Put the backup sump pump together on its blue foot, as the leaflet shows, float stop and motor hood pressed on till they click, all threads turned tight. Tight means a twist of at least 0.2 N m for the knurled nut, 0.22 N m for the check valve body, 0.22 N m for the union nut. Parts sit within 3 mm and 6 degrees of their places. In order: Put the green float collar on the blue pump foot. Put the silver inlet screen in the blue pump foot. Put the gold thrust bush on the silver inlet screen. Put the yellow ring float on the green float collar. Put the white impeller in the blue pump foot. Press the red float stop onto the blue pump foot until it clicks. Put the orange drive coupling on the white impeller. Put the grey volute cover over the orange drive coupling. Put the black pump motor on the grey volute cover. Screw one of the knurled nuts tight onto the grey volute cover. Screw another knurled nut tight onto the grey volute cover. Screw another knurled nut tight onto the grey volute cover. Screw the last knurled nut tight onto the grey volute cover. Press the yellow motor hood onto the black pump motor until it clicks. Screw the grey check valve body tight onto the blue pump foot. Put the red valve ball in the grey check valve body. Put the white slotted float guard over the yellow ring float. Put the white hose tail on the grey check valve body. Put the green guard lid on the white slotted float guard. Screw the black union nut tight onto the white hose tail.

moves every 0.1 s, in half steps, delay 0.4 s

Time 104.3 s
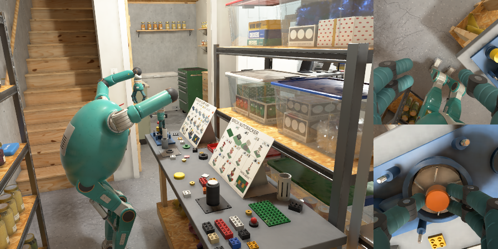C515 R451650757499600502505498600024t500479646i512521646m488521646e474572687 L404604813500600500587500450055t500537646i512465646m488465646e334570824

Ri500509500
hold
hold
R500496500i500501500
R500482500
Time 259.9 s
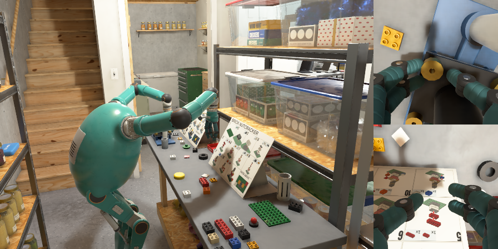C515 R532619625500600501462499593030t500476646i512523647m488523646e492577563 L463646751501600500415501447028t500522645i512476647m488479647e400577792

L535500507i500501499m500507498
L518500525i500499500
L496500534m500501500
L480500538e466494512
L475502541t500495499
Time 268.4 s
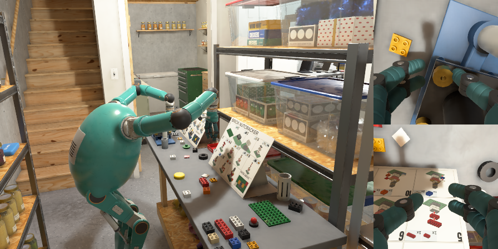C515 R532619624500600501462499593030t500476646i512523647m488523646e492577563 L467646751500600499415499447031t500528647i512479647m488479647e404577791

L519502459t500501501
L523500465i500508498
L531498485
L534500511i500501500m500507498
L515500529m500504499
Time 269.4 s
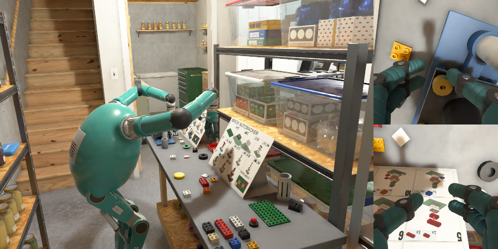C515 R532619624500600501462499593030t500476646i512523647m488523646e492577563 L470646747500600499415499447026t500523646i512480647m488480646e408578790

L483500469t500499500
L507500463
L519502459
L523500465i500508498
L533498486m500505499e533498486
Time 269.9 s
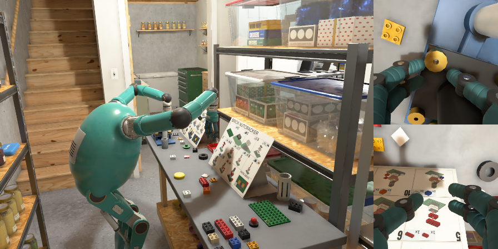C515 R532619625500600501462500593030t500476646i512523647m488523646e492576563 L462646752500600499415500447026t500521645i512478647m488479647e399577793

L534500511i500501499m500507498e519496490
L515500529m500504499
L493500535i500499500m500501500
L480500538
L476502539
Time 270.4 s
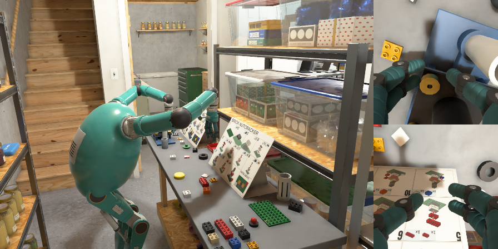C515 R532619625500600501462500593030t500476646i512523647m488523646e492576563 L467646745500600500415500447027t500522645i512480646m488476647e408577790

L471502515t500493498
L468500488
L483498469t500499499
L505498464t500501500i500501500
L519502459i500507499
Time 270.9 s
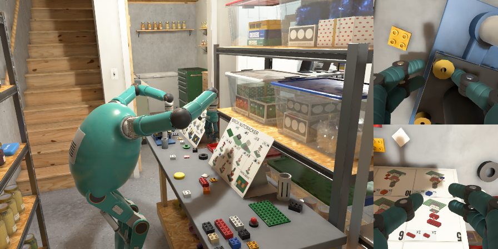C515 R532619625500600501462499593030t500476646i512523647m488523646e492577563 L466646753500600499415500447029t500525646i512479646m488479646e402577792

L523502465i500509499
L531500485i500505499
L534500511i500501500m500507499e521496489
L517500529i500499500m500504499e498496500
L494500533m500501499
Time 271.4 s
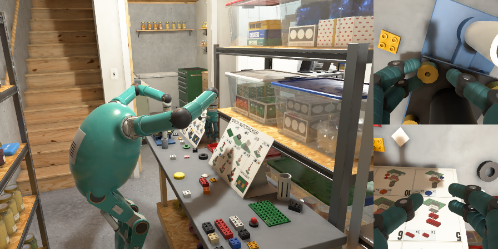C515 R532619625500600501462500593030t500476646i512523647m488523646e492577563 L464646747500600500415500447029t500522645i512476647m488475647e404577791

L480500538t500499500m500499500
L476502539t500495499m500499500
L469500517t500492499
L466500487t500493499
L483500469t500498500
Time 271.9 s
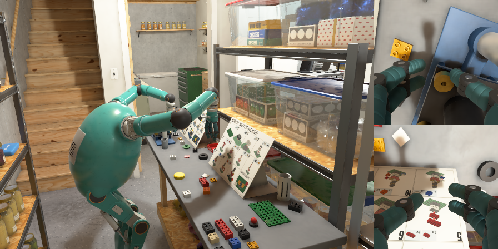C515 R532619624500600501463499593030t500476646i512523647m488523646e492576563 L469646749500600499415499447030t500527646i512480647m488480646e406577790

L507500463
L519502459t500502500i500506499
L523500467i500508498
L531500485
L535500509i500501500m500507499
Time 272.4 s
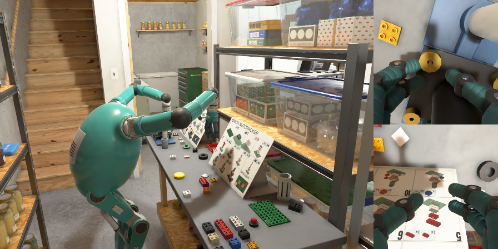C515 R532619625500600501462499593030t500476646i512523647m488523646e492576563 L462646751501600500415500447027t500520645i512473648m488479646e400577793

L517500529e498496500
L493500535m500501500
L480500538
L476502539t500495499
L469500517t500492499
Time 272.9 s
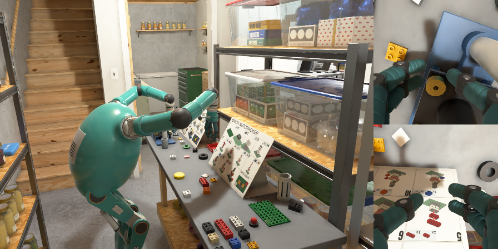C515 R532619624500600501462499593030t500476646i512523647m488523646e492576563 L469646746500600499415500447026t500522645i512480646m488478647e408578790

L466500487t500493499
L483500469t500498500
L507500463t500501500
L519502459
L523500465i500508498
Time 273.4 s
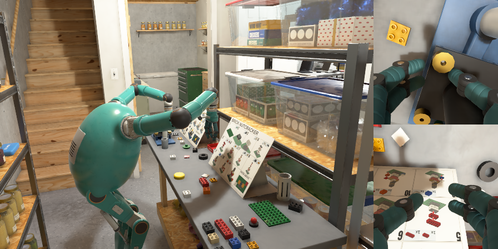C515 R532619625500600501462500593030t500476646i512523647m488523646e492576563 L464646753500600499415500447027t500523646i512479647m488479646e400577793

L533500486
L535500507i500501500m500507499
L523500514m500504499
L509500506m500501500
hold
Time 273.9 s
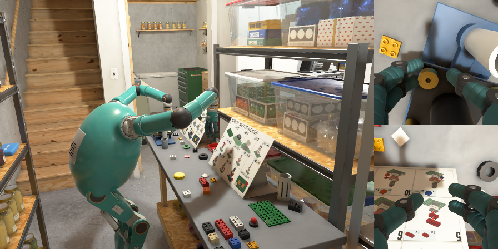C515 R532619625500600501462500593030t500476646i512523647m488523646e492576563 L465646745500600500415500447029t500522645i512478647m488473648e406577791

hold
L492500515e484490504
L484500531e470494511
L478500540e466502514
L473502541e461500515
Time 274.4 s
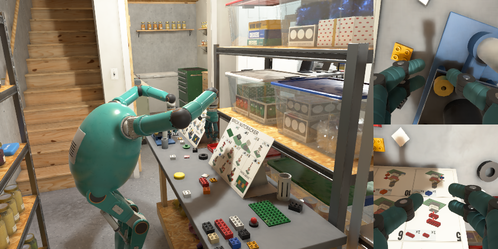C515 R532619625500600501462499593030t500476646i512523647m488523646e492576563 L470646747500600499415500447026t500522645i512479647m488479647e409578790

L468502519t500492498
L466500487t500494499
L485500469t500498500
L507498465
L519500459t500501500
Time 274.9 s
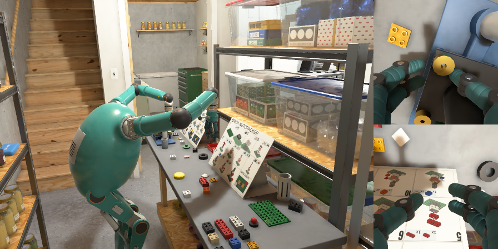C515 R532619625500600501462499593030t500476646i512523647m488523646e492577563 L465646754500600499415500447028t500524646i512479647m488479647e402577792

L523500467t500501500i500508498
L533500484i500506498m500504499
L535500509t500501500i500502499m500507498
L515500529i500499500
L493500535m500501500
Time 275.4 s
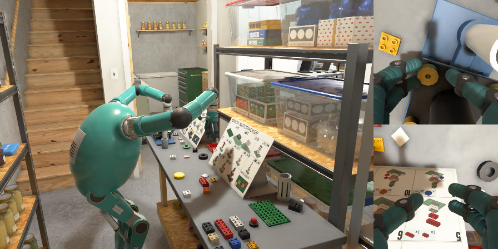C515 R532619625500600501462500593030t500476646i512523647m488523646e492576563 L464646746500600500415500447029t500521645i512477647m488474648e404577791

L480500540
L476500537t500494499e462494513
L469502517t500492498e467488508
L466500487t500494498e478492505
L485498469t500498500
